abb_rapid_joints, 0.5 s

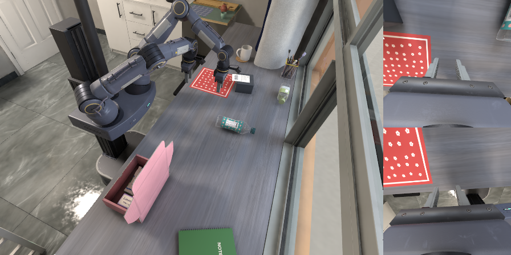R joints -50 77 32 54 -41 77 81, 323 310 112, 0 0 -100, 1 -100 0, 40. L joints 20 37 17 84 -34 62 11, 527 310 111, 1 -1 -100, 1 -100 1, 40. Torso joints 477. Base. Camera 753 -690 891, -24 62 -75, 92 40 4
T_ROB_R: MoveAbsJ [-49.5,77.0,31.7,53.9,-41.2,77.0,80.8], vmax, fine, tool0;
T_ROB_R: g_MoveTo 40.3;
T_ROB_L: MoveAbsJ [20.2,36.9,17.3,83.8,-34.2,62.4,10.6], vmax, fine, tool0;
T_ROB_L: g_MoveTo 40.1;
Set_torso [476.8];
Set_base [0.0,0.0,0.0];

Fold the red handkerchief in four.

T_ROB_R: MoveAbsJ [-49.3,76.7,31.7,54.3,-41.2,76.9,80.9], vmax, fine, tool0;
T_ROB_L: MoveAbsJ [20.0,36.9,17.4,83.8,-34.2,62.5,10.8], vmax, fine, tool0;
Set_base [-2.0,131.9,-0.1];
